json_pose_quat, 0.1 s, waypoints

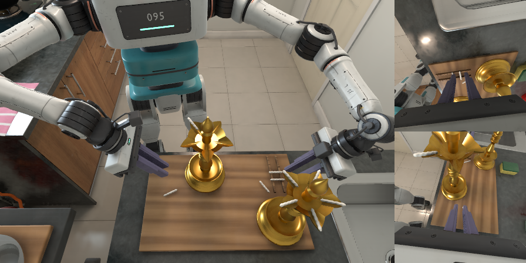R 494 -55 127, 9 50 -86, 98 -20 -1, 15. L 562 324 62, -9 -43 -90, 98 -21 0, 27. Base. Camera 781 -16 675, -58 12 -81, 21 98 -1
{"right": {"position": [0.494, -0.055, 0.127], "rotation": [0.170, -0.746, -0.611, -0.203], "gripper": 0.015}, "left": {"position": [0.562, 0.324, 0.062], "rotation": [0.142, 0.757, 0.614, -0.173], "gripper": 0.027}, "base": [0.000, 0.000, 0.000]}

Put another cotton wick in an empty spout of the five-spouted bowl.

{"right": {"position": [0.529, -0.081, 0.054], "rotation": [0.196, -0.599, -0.761, -0.154]}, "left": {"position": [0.563, 0.325, 0.061], "rotation": [0.138, 0.759, 0.613, -0.168]}}
